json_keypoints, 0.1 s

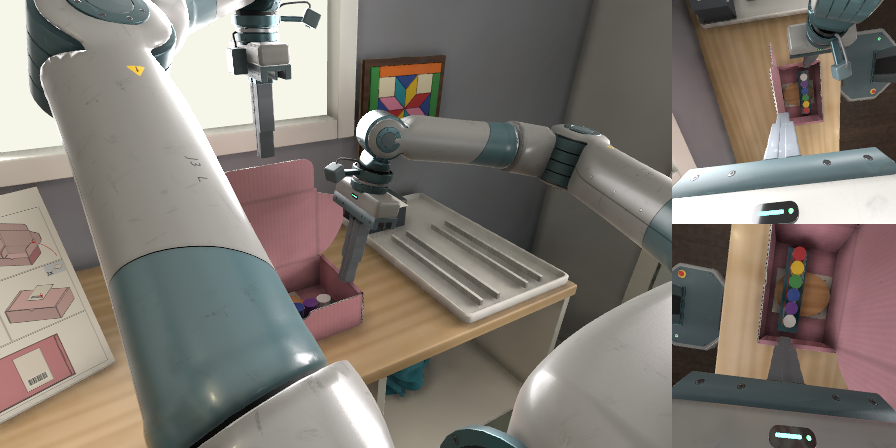R 597 -49 83, 0 22 -98, 100 2 1, 0. L 688 61 308, 0 -1 -100, -100 -2 0, 0. Base. Camera 13 301 534, 78 -43 -46, -48 -88 1
{"right": {"points": [597.1, -74.9, 200.4, 587.4, -48.8, 83.3, 607.4, -48.3, 83.4]}, "left": {"points": [688.6, 62.1, 428.1, 678.2, 60.3, 308.1, 698.2, 60.8, 308.1]}, "base": [0.0, 0.0, 0.000]}

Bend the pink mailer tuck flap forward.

{"right": {"points": [597.6, -74.6, 190.4, 587.2, -49.6, 73.1, 607.2, -49.1, 73.2]}, "left": {"points": [694.0, 48.9, 417.1, 684.6, 47.1, 297.0, 704.6, 47.6, 297.1]}, "base": [0.1, -0.2, 0.000]}
